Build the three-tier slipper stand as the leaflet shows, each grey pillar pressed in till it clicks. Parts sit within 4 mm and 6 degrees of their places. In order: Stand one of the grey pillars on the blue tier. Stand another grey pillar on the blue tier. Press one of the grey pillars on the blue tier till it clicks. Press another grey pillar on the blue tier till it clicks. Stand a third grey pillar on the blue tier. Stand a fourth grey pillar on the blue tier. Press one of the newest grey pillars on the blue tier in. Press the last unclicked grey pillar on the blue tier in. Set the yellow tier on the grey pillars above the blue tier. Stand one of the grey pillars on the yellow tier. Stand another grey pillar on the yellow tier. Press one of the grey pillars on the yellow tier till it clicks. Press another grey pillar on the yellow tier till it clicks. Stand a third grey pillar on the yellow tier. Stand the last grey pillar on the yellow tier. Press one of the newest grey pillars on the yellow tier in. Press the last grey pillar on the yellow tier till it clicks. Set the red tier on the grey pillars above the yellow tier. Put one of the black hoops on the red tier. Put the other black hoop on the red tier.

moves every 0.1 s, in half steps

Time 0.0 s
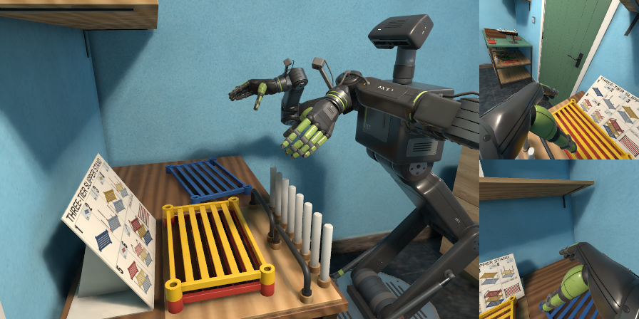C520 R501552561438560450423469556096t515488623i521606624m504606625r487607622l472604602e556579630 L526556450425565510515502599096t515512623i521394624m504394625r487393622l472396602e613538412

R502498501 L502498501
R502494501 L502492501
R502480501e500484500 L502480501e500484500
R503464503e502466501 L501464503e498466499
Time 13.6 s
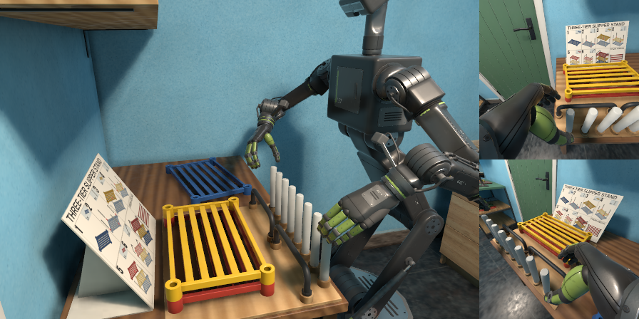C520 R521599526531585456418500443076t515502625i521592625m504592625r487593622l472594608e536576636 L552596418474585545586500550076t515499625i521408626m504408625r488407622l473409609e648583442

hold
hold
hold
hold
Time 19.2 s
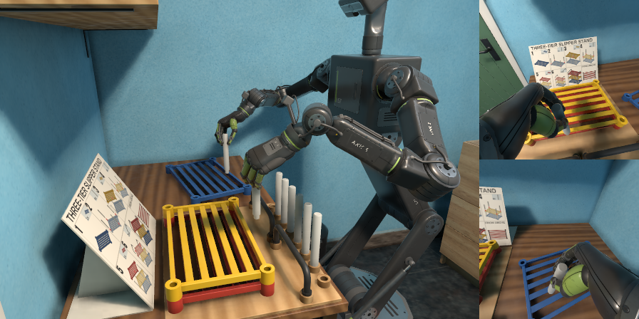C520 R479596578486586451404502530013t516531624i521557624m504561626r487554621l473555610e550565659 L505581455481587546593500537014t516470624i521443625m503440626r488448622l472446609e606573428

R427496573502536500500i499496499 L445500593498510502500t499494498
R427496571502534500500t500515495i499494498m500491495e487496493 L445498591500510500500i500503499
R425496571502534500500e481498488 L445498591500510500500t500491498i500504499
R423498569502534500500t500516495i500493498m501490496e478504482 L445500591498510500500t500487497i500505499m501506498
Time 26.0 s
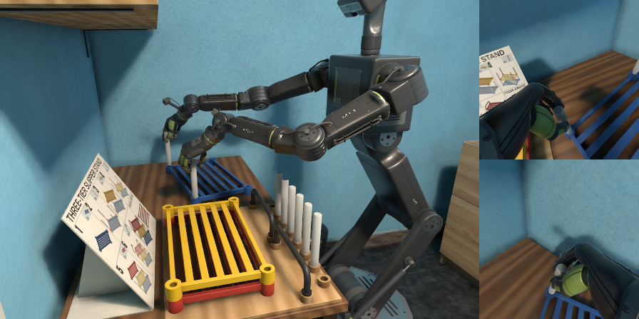C520 R412605622462591484455497589015t515529624i522557626m504560626r487552621l473554609e519558619 L454601538490593537598504517032t515479625i521433625m503432626r487436622l472435610e548567482

R504504498t500504499i499499499 L493432493491500493500t500508500i500486500e471440509
R506506499 L481448490491500493500t500503500i500494500r500490500l501490500e470432515
R504506498 L471472491492500495500e473438530
R504504498t500509498i500498500m500494498 L471492493494500497500t500499500e480452536
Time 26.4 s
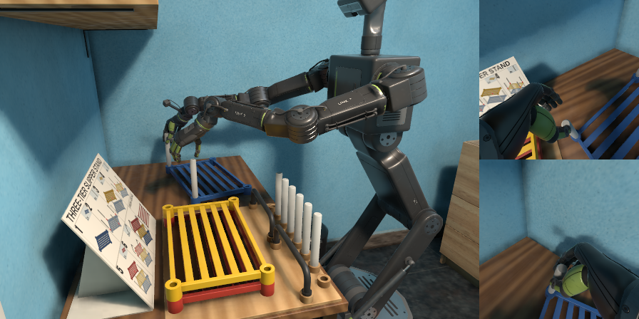C520 R412607622462591484455497589015t516529624i521557625m504560626r487552621l473554609e519559618 L449593537495595531599500517047t515484624i521423625m503422626r487423622l473420610e543555484

R504500498t500512497i500496499m500494497 L482506494e489474527
Rt500512497 L496516496m501501500e497494514
Rt500509498i500497499 L504520496e499504508
Rt499508498i500498499 L505524494e501504506
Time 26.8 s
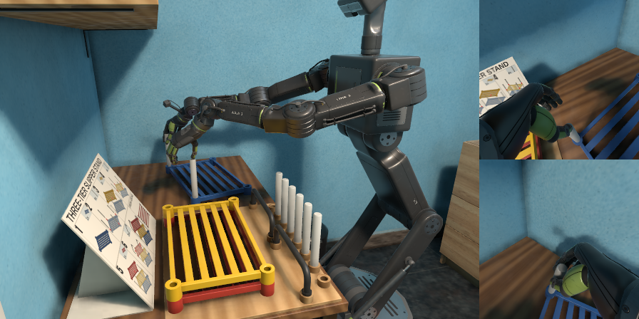C520 R413607622462591484455497589014t516530624i521556625m504560626r487552621l473554609e519559618 L447595536495595531599500517046t518483624i521423625m504423626r487422622l473420610e541552487

Rt499507498 L505528494t497500500e499502506
L504530496e499506506
R500500498t499508498 Lt495501500e501512506
Rt499510497m501493497 L504528498
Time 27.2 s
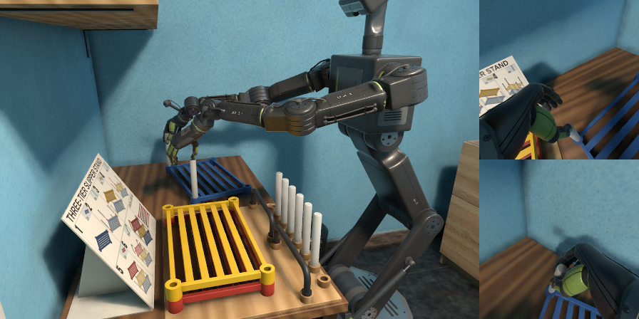C520 R413607622462591484455497589014t516529624i521556625m504560626r487552621l473554609e519558617 L447595536495595531599500516046t518484624i521423625m504423626r487422622l473420610e541550487

Rt500512497i499497499 L502514498t494501501e500498498
L504498498t493500501e495486493
Ri500496499 L504484498t493500501e497482490
Rt499512497i500496499m500492497 L504474498e497476492
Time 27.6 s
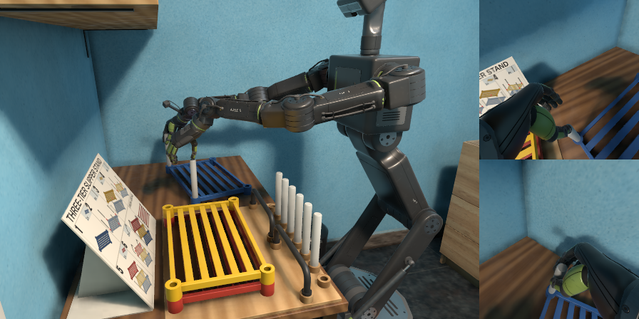C520 R412608622462591484455497589013t516530624i521556625m504560626r487552621l473554609e519558618 L447594536496595530599499517046t512484625i521423625m504423626r487422622l473420610e540547486

R506494499500500502500t499511497 L504476496t500500499
Rt499510497 L506488499t503500500
R506494499t499509498i500497499m501493497
Rt499508498i500498499 Lt502500500
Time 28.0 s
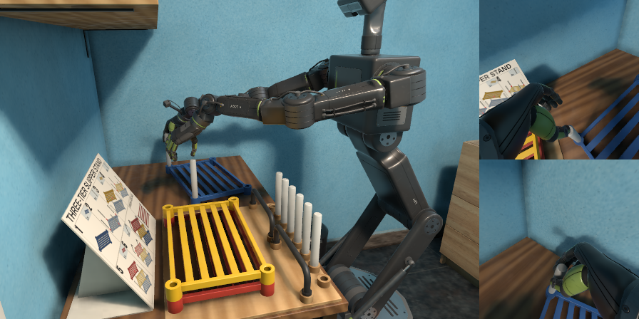C520 R412607622461591484455497589014t516530624i521556625m504560626r487552621l473554609e519559618 L447592536495595530599500517046t514484625i521423625m504423626r487422622l473420610e540545485

Rt499507498 L504498498
hold
Rt499505499i500499500m500495498 L506494497t501506500i500495500m500494500r500494500l500494500
R504500496t500502500m500498500 L513476487502498500500t501515500i500485500m500485500r500485500l500486498e500486482
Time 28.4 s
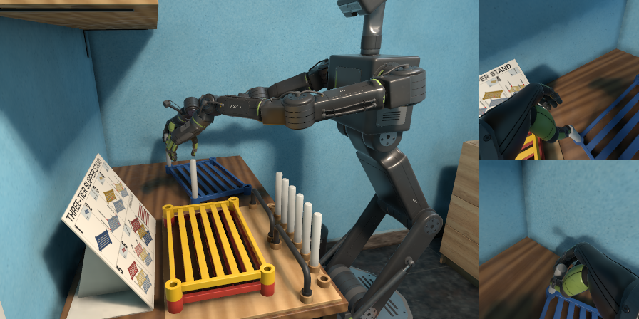C520 R412607622461591484455497589015t516529624i521557625m504560626r487552621l473554609e519559619 L447591536495595530599500517053t515487625i521420625m504419626r487418622l473416610e540545484

R504504498t500499500i500501500m500501500r500501500l500501500 L525460474e502478456
R506502499t500497500i500503500m500503500r500504500l500504500 L547468450502498500500
R508492499t500496500i500506500m500505500r500506500l500506500 L567486430504496500500
R510464499498500502500t500485499i500519500m500517499r500524500l500521500 L578496419506494501500
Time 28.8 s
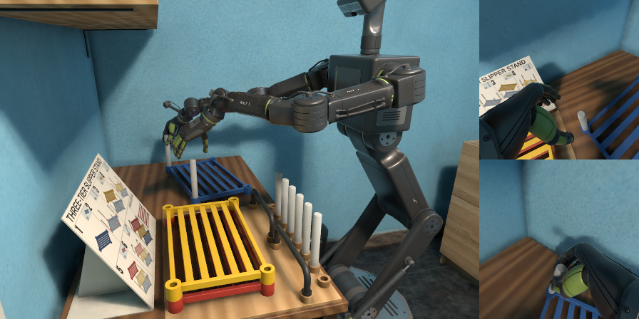C520 R412607622461591484455497589024t515525625i521562625m504565626r487557621l473560610e520559618 L458586524493595532598501520075t515498624i521408625m504408626r487408622l473406608e544543467

R512440501496500504500t500489500m500515499l499517501 L578498419506496501500
R509438515493500505500t500494500m500509499r500515500l500511500e503484532 L578498419506496501500e556508403
R501454526494498503500r500505500l500507499 L578500419504496500500e563502408
R493474533494498503500r500502500 L576500421504496498500
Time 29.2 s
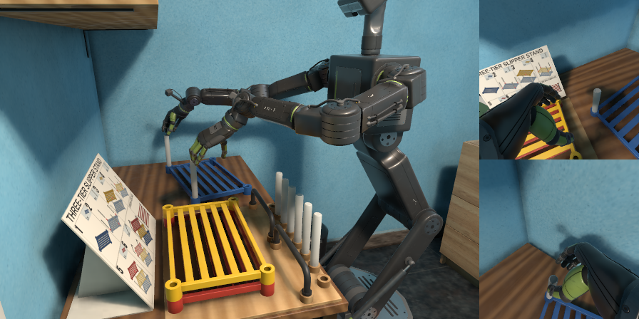C520 R412596626459589479454499589046t515516625i521577625m504577625r487577621l472578610e521557626 L474586508490593535597502523076t515499624i521408625m504408626r487408622l473406608e557545444

R489494529 L576500421506496499500
R494510518 L576500417506496501500
R502518502 L576500417506496501500
R508524501t499500500 L576498419506494501500e590488438
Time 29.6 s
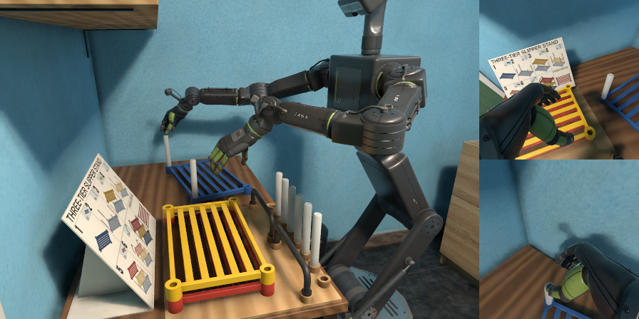C520 R411597629458588478454500589046t519516625i521577625m504577625r487578621l472580609e520555625 L491586490488592538596501527076t515499624i521408625m504408626r487408622l473406608e576546428

R510530503t496500500 L576498421504494500500
R508532505 L572500423504496498500
R506534505t491500500 L570504424504496498500
Rt489500500 L570506422504496500500
